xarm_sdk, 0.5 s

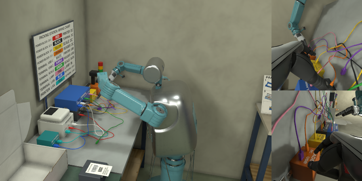R 653 -460 80, 73 13 -67, -13 99 4, 16, tips 16 25 124, 16 69 126, 7 43 74. L 571 -143 139, 39 -11 -92, 16 99 -5, 70, tips 16 12 123, 15 -104 124, 7 -43 75. Base. Camera -2 1637 974, 16 -90 -40, -98 -19 4
right.set_servo_cartesian([652.6, -460.4, 80.0, 176.1, 48.2, -175.2])
right.set_gripper_position(140)
right.move_thumb(15.5, 25.3, 124.3)
right.move_index(15.7, 68.9, 125.7)
right.move_middle(6.5, 43.3, 74.2)
left.set_servo_cartesian([570.8, -143.2, 138.5, -177.1, 23.4, 171.9])
left.set_gripper_position(620)
left.move_thumb(15.5, 11.5, 123.3)
left.move_index(15.4, -103.7, 124.4)
left.move_middle(6.7, -43.3, 74.7)
base.move(0.0, 0.0, 0.0)

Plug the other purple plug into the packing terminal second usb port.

right.move_thumb(15.5, 25.4, 124.2)
right.move_index(15.6, 68.9, 125.8)
right.move_middle(5.7, 43.4, 73.8)
left.set_servo_cartesian([535.9, -125.9, 138.4, -177.6, 21.8, 165.3])
left.set_gripper_position(404)
left.move_thumb(15.6, -6.9, 119.3)
left.move_index(15.5, -89.2, 125.1)
left.move_middle(6.6, -43.2, 74.8)
base.move(0.3, 0.0, 0.0)
